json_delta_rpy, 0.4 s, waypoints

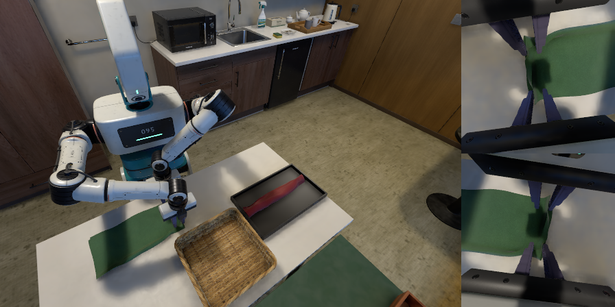R 392 12 801, -15 -7 -99, -13 99 -5, 24. L 279 -4 801, 0 -5 -100, 14 -99 5, 24. Base. Camera 903 -22 1651, -64 33 -69, 43 90 3

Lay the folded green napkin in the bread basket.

{"right": {"position": {"x": -1.9, "y": 13.8, "z": 22.9}, "rotation": {"roll": 0.0, "pitch": -0.4, "yaw": 0.3}, "grip": 0.26}, "left": {"position": {"x": -1.9, "y": 13.7, "z": 22.3}, "grip": 0.27}, "base": {"forward": -0.2, "left": 0.0, "turn_left": 0.0}}
